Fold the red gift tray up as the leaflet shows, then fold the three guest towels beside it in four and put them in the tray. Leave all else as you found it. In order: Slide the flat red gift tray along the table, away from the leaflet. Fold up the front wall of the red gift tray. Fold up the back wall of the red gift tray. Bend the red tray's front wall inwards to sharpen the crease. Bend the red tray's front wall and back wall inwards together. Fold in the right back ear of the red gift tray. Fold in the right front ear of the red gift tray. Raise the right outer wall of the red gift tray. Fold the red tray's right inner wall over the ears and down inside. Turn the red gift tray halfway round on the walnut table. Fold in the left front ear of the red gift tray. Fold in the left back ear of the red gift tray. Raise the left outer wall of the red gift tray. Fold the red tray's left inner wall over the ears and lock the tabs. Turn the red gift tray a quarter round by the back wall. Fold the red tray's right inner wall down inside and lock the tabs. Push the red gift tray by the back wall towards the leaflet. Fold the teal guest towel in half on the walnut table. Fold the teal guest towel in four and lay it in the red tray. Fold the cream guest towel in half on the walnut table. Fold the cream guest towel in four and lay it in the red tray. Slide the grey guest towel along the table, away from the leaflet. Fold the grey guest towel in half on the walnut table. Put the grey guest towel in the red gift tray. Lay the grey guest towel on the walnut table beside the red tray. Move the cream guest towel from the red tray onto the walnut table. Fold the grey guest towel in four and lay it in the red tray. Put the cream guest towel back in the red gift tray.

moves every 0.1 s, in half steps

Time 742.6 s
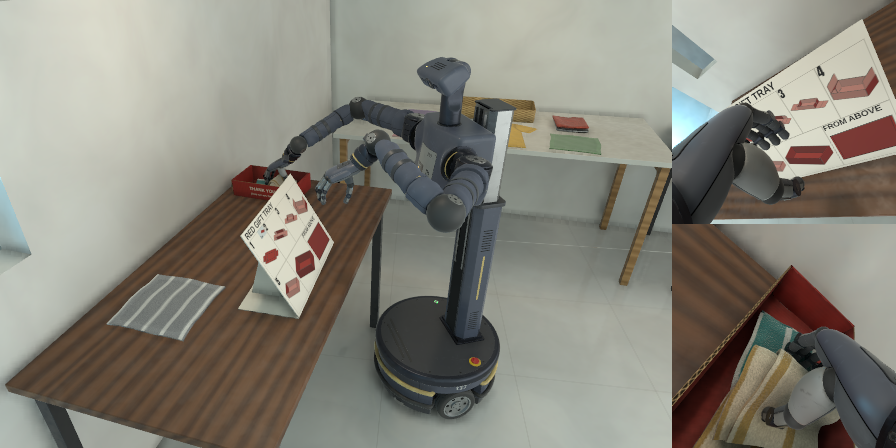C531 R428730717499600501404498529066t515506625i521587625m504587625r487588622l473590609e519653745 L493670566490599500599510499052t515487624i521420625m504420626r487419622l473417610e561647497

R500504500
R500506500t501500499
R500508500499500499500
R500508500
hold
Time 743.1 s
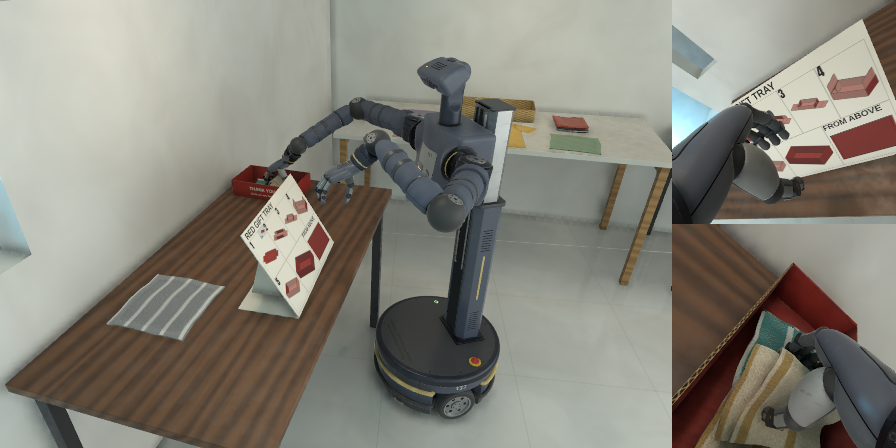C531 R428731717499600500404499529066t515507624i521587625m504587625r487588622l473590609e519653745 L493670566490599500599510499052t515487624i521420625m504420626r487419622l473417610e561647497

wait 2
Rt500498501i500502500m500503500r501503499l500502499
R497502500t500496501i500503500m500504500r501504499
R496502501t500495501i500505500m500506500r501505499l500503499
R494504503t501494500i500505500m500506500r500503500
R494504503t501493500i500507500m500507501r499503501l500503499
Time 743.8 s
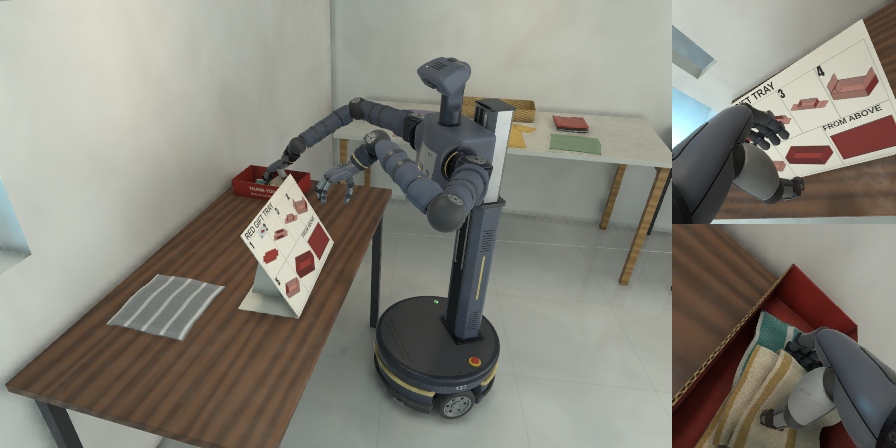C531 R427731717499600500404499528074t515503625i521591626m504592625r488592621l473593608e518653744 L493670566490599500599510499052t515487624i521420625m504420626r487419622l473417610e561647497

Rt501492499i500508499m500508500r499504501l500504498
R497502503t501492499i500507499
R494502503501500499500t500492499i500507499m500507499r500504500l500504498
R494502503l499504498
R496502501t500494499i500506499m500506500r500504500l499506497
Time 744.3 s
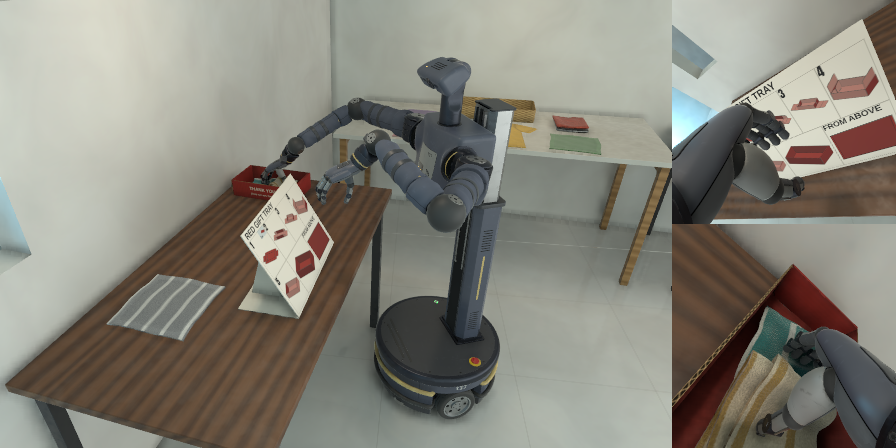C531 R426731718500600501404500528093t515492624i521601625m504600625r487598622l473595607e517653743 L493670566490599500599510499052t515487624i521420625m504420626r487419622l473417610e561647497

R496502501m500505500r500502500l499505498
R494502503t500496499i501504499m500506500r500503500l499506497
R494502503m500504500
R496502501t500496499i501503499m500505500r500504500l500504498
R496502501t500498499i500502499
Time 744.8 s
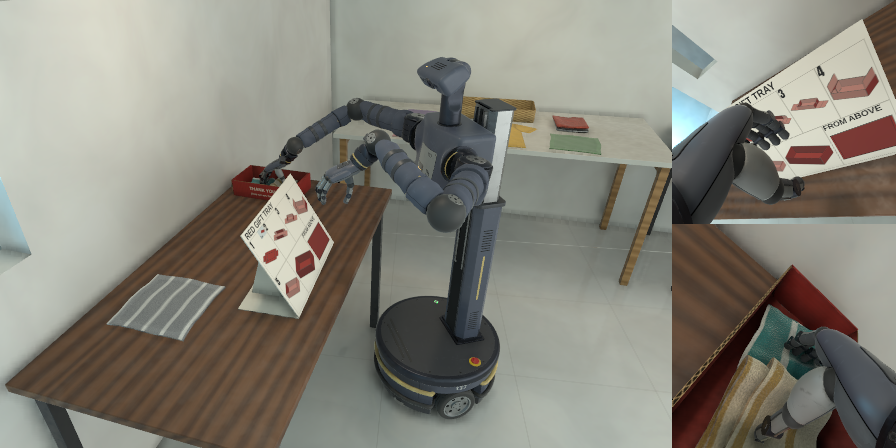C531 R425731718500600501404500529096t516487623i522606624m504606625r487603622l473599605e517653743 L493670566490599500599510499052t515487624i521420625m504420626r487419622l473417610e561647497

R496500501t500497498m500505499r500504500l499505497
R494500503i500499500
Ri500499501m500503500
R497502500t499501501m500501500
Rt499503502
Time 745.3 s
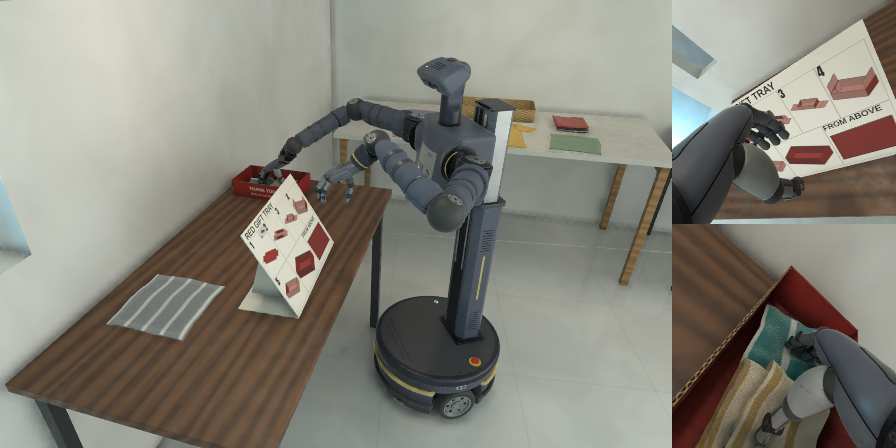C531 R424731718500600501404499529096t515484621i521607624m504610625r487607622l472601604e516654742 L493670566490599500599510499052t515487624i521420625m504420626r487419622l473417610e561647497

Rt500503502m500499501
Rt500503501m500499500
Rt500503501m500498500
Rm500498500
Ri499499500m500497500
Rt500502501
R500500500m500497501
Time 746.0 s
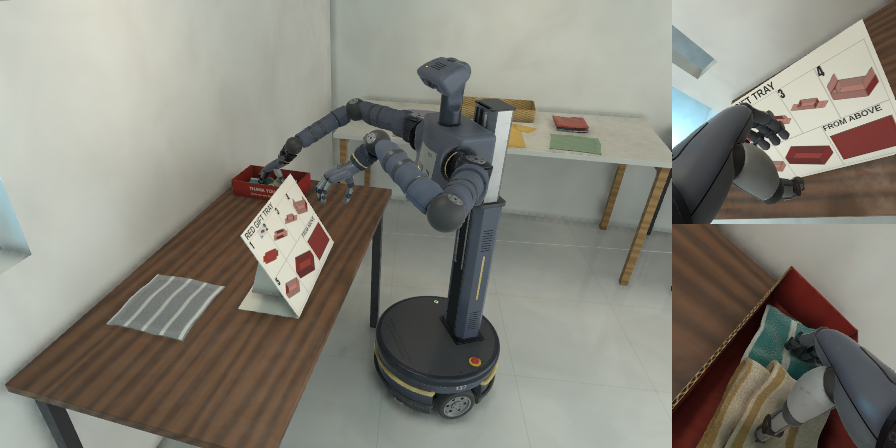C531 R423731718500600501404499528096t515487623i521605624m504607625r487607622l472601604e516654742 L493670566490599500599510499052t515487624i521420625m504420626r487419622l473417610e561647497

R500494500
R500484500t500502501m501497501
R500474500e506484503
R500464500t500502501i501498501m500497500r500498500l500501499
R500448500t500501500
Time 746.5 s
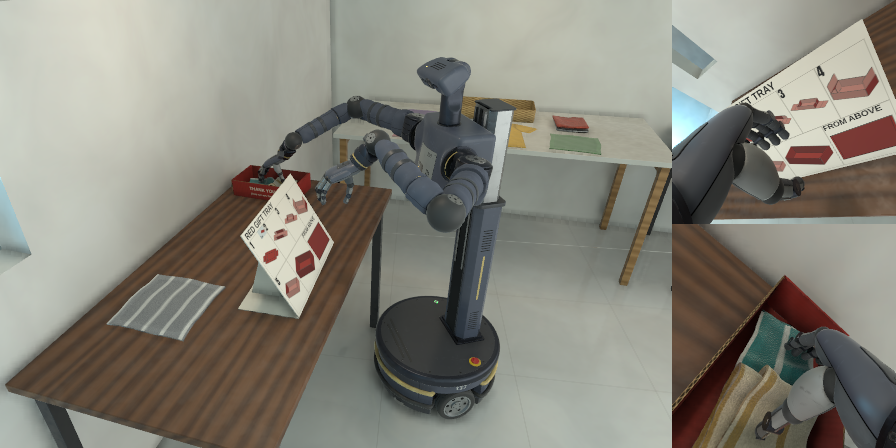C531 R423725718500600501404500529096t515490624i521604624m504604626r487606622l473600604e517651743 L493670566490599500599510499052t515487624i521420625m504420626r487419622l473417610e561647497

R500436500t500502500i500497501r500497500l499500500
R500430500m500498500r500497500
R503432500500498500500t500504501i500496501m500497500l499500500
R509438495500492503500t500506502m500499500r500496500
R519442488501488504500t500512502i500494501m500499500r500494500l500499501
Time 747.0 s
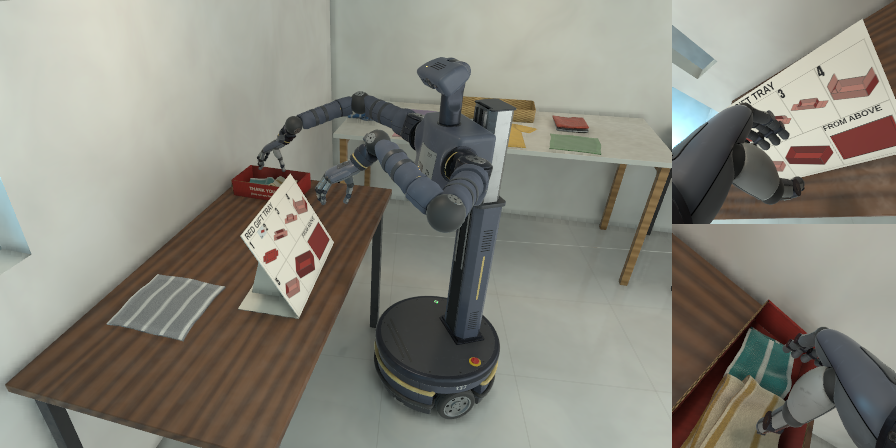C531 R425707717498600501403498525090t515496625i521599626m504601626r488601622l472597606e521647746 L493670566490599500599510499052t515487624i521420625m504420626r487419622l473417610e561647497

R530446480501488504500t500503500i500496500m500496500r500496500e529486519
R541450476500488503500r500496500l500498501
R548452469500486503500t500498499i500498500m500496500r500496500
R551456464500486503500t500502500i500497500m500496500r500496500l500498501
R551458461501486504500t500503500m500495500r500496500l500497501
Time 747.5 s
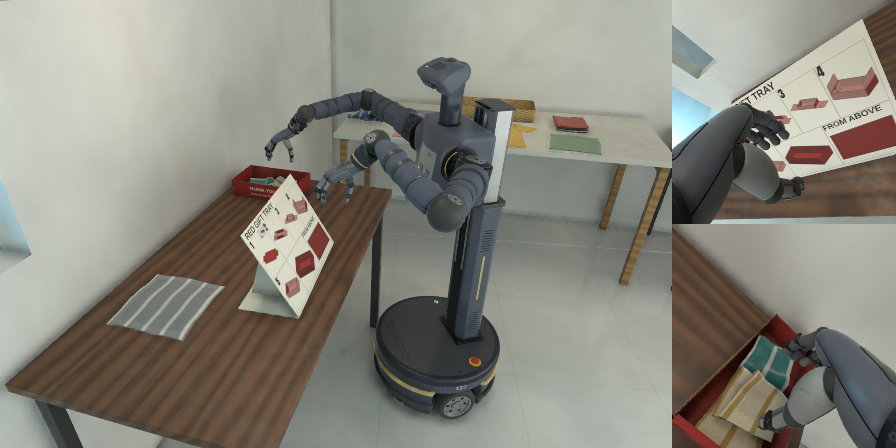C531 R436694710494600501401494513080t515500625i521593626m504595626r488594622l472595607e529646752 L493670566490599500599510499052t515487624i521420625m504420626r487419622l473417610e561647497

R548462461500486503500t500503500i500497500m500495500r500496500l500496501
R547464459500486503500i500497500m500495500
R544466456499484501500t499502500m500495500r500497500l500498501
R543466452500482500500t499502500i500497500
R543466449500482500500t500502500m500497500r500497500l500498501
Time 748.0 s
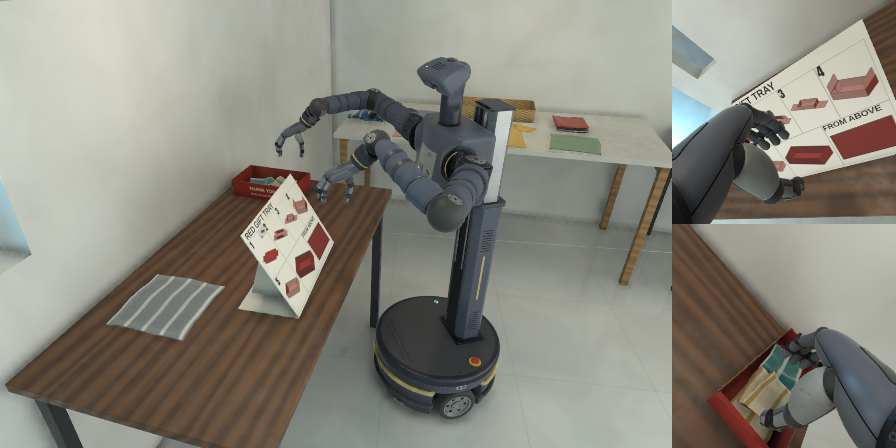C531 R448685698492600500400492498071t515503625i521589626m504588626r488589622l472591609e535646755 L493670566490599500599510499052t515487624i521420625m504420626r487419622l473417610e561647497

R543468444499482501500t500502500i500498500
R543470441499482501500t500502500i500497500m500498500r500497500l500497500
R543470435500482503500l500498500e495480494
R544470429500482503500t500502500i500497500m500498500r500498500l500498500
R545472425499482501500t500502500m500498500
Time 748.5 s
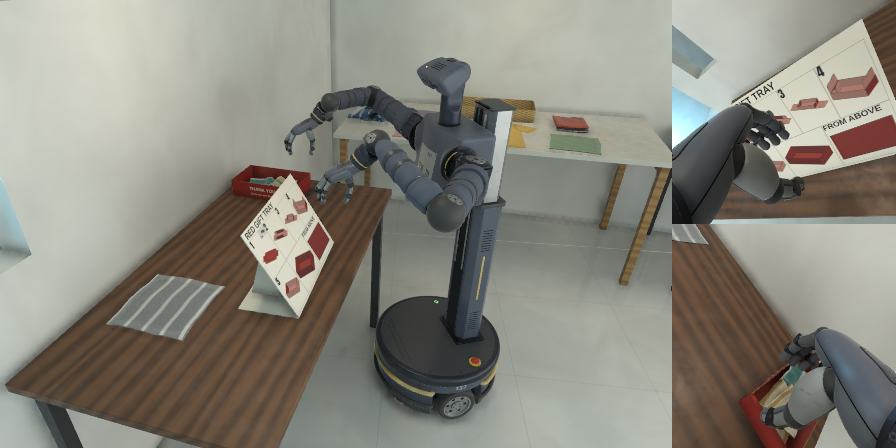C531 R460676680489599498402489482065t515506625i521586626m504585626r488586622l472587609e534643754 L493670566490599500599510499052t515487624i521420625m504420626r487419622l473417610e561647497

R544474424499482501500t500502500i500497500m500497500r500498500l500498500
R544474418499482501500t500503500
R544478415499482501500i500497500m500497500r500497500l500498500
R546480411499482501500t500502500e465458465
R546480408499482501500t500503500i500497500m500498500r500497500l500498500
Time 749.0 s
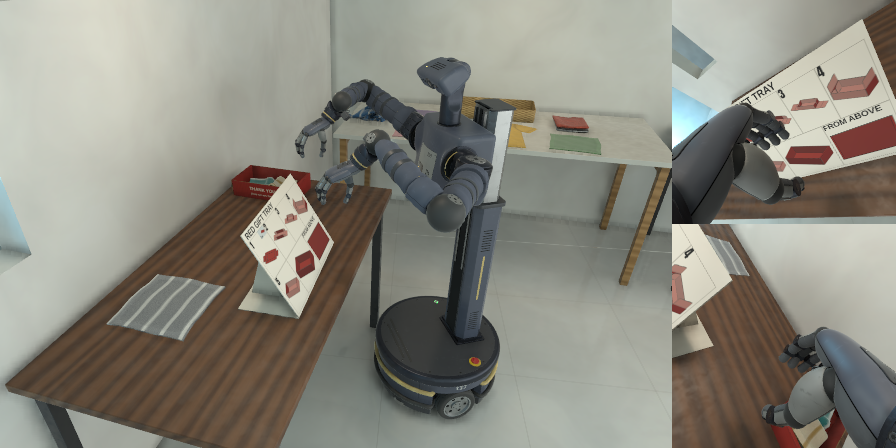C531 R472670658488599496407487466058t515509625i521582626m504582626r488582622l472585609e526635747 L493670566490599500599510499052t515487624i521420625m504420626r487419622l473417610e561647497

R547482404500482503500
R546486405500484503500t500503500
R529492437500490500500t500500499m500499500
Rt500507499i500496499m500497499
R501498501t500502500i500500499m500499500
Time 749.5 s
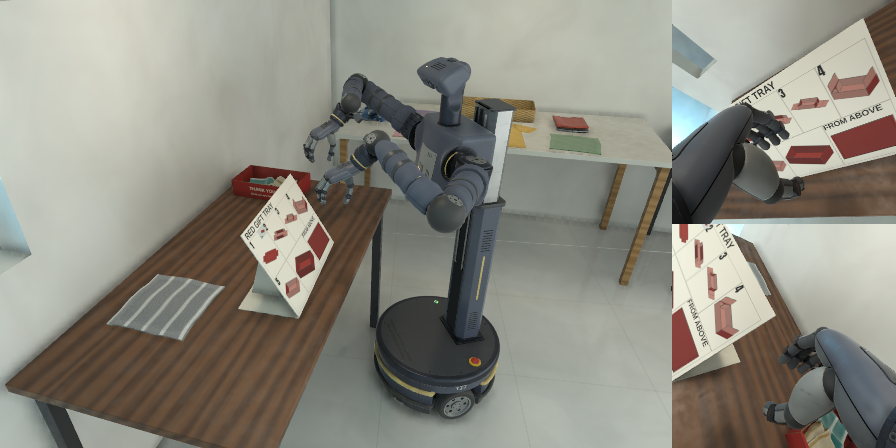C531 R480668642488599495411487457050t515514624i521578625m504579625r488581622l472583609e517626736 L493670565490599500599510499052t515487624i521420625m504420626r487419622l473417610e561647497

Rt500501500i500501500
Rm500501500
B500500504
B500500512
B500500522
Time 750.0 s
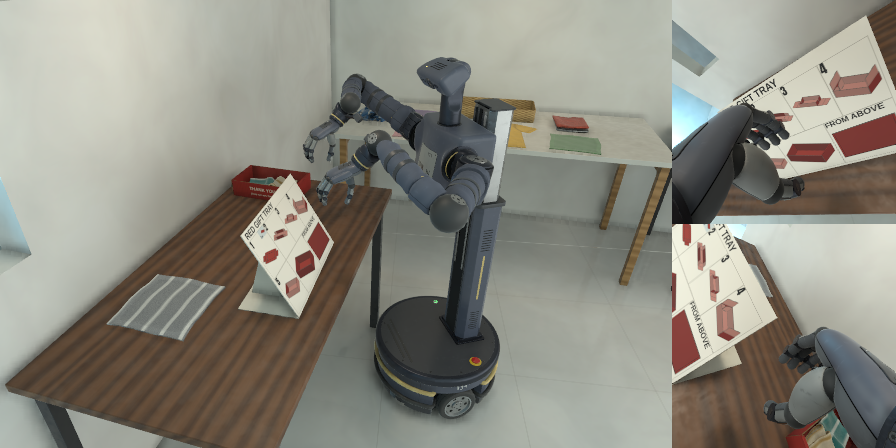C531 R480668640488599494411486455052t515513624i521580626m504580625r488581622l472583609e516627735 L494670564490599500599510501052t515487624i521420625m504420626r487419622l473417610e563647497

R500500497500498500500 B500500530
B500500538
B500500546
L501500499 B500500554
L503500497 B500500561
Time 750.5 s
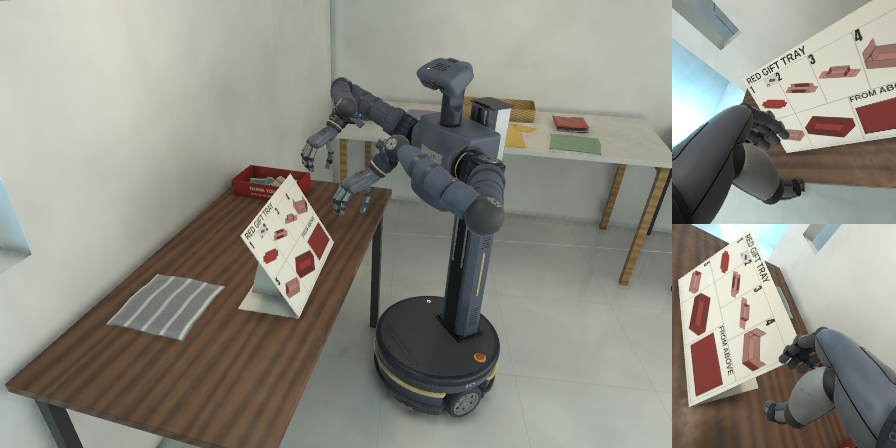C531 R480668619489599492421487441052t515513624i521580626m504580625r488581622l472583609e501627721 L507670547490599498598510518052t515487624i521420625m504420626r487419622l473417610e584647493

R501500499 B500500567
B500500571
B500500575
B500500579
B500500582
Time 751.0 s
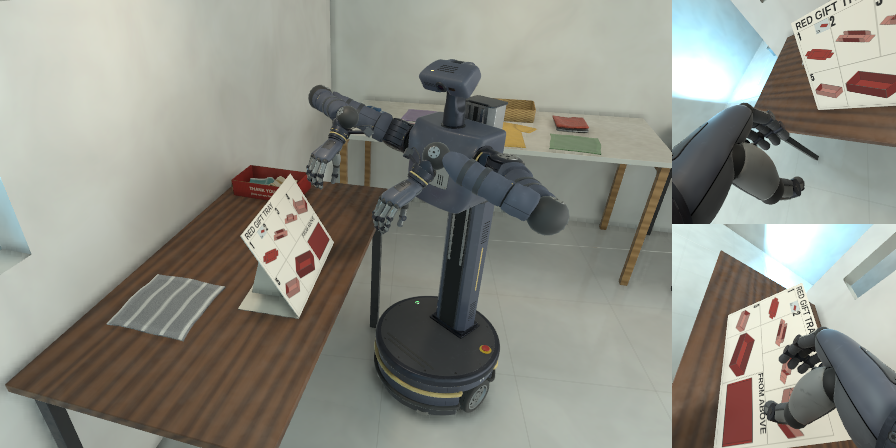C531 R488668586492599489440487421052t515513624i521580626m504580625r488581622l472583609e480627691 L534670524491599495589510544052t515487624i521420625m504420626r487419622l473417610e622647493

R501498499 B500500583
B500500583
B500500583
B500500582
B500500579
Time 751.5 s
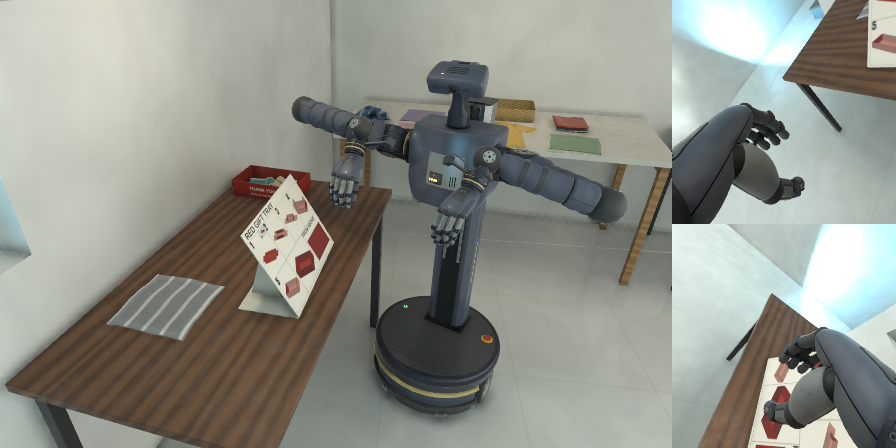C531 R507668554495599487467487407052t515513624i521580626m504580625r488581622l472583609e468627651 L570670508493599493572510569052t515487624i521420625m504420626r487419622l473417610e663647506

B500500575
B500500570
R499500501 B500500565
B500500559
B500500553
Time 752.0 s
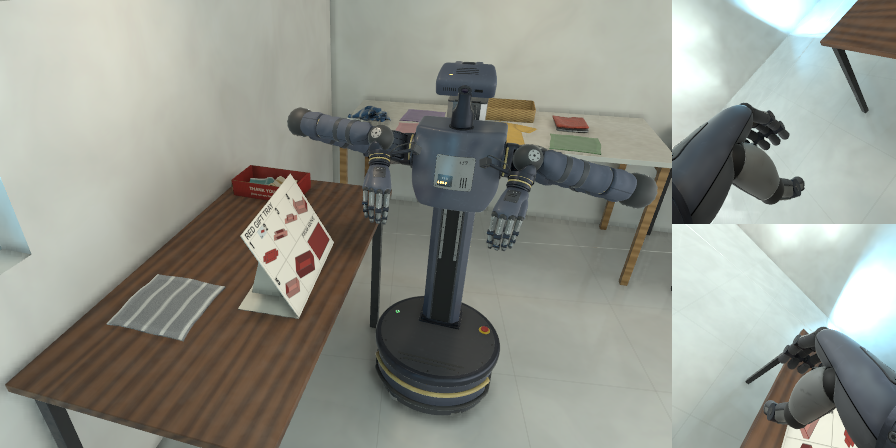C531 R528668533498599487491487401052t515513624i521580626m504580625r488581622l472583609e467627617 L600670504495599491552510584052t515487624i521420625m504420626r487419622l473417610e692647525

B500500545
R499500501 B500500536
L497500500 B501500528
B501500519
L497500500 B500500510
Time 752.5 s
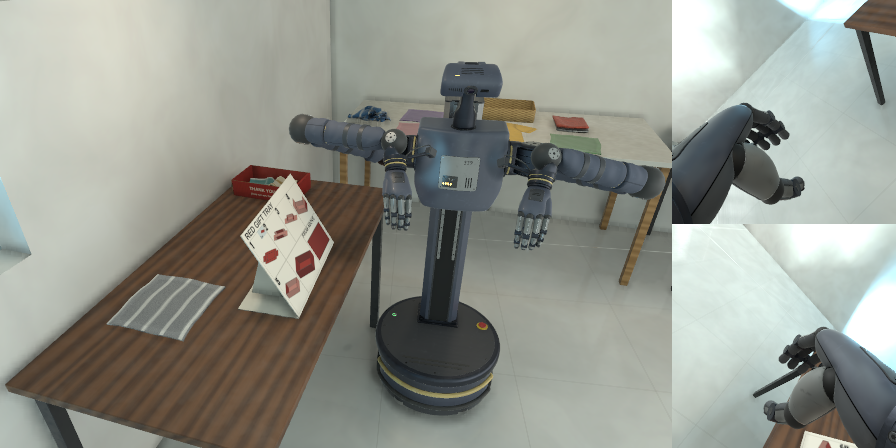C531 R539668525500599487502487401052t515513624i521580626m504580625r488581622l472583609e469627599 L614670505496599491543510590052t515487624i521420625m504420626r487419622l473417610e705647537

R497500503 B501500503
B504500500
B509500499
B515500500
R500502494 L499502496 B521500500
